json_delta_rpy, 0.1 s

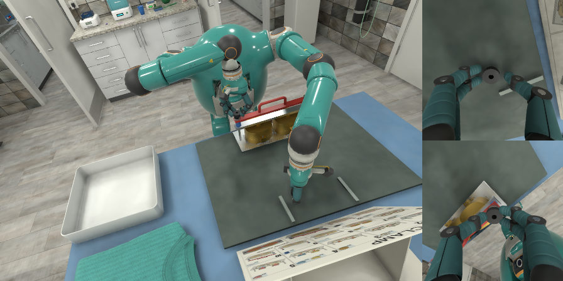R 402 -7 172, -1 0 -100, -52 -86 0, 19, tips 0 -18 145, 12 19 146, -12 19 146. L 668 125 30, -1 -1 -100, 94 -35 0, 38, tips 0 29 145, 12 -27 147, -12 -27 147. Base. Camera 1050 -49 686, -71 -8 -70, 6 98 -18

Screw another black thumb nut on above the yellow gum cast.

{"right": {"grip": 0.04}, "left": {"grip": 0.24, "index": {"index_x": 0.0, "index_y": 1.0, "index_z": 0.0}}}
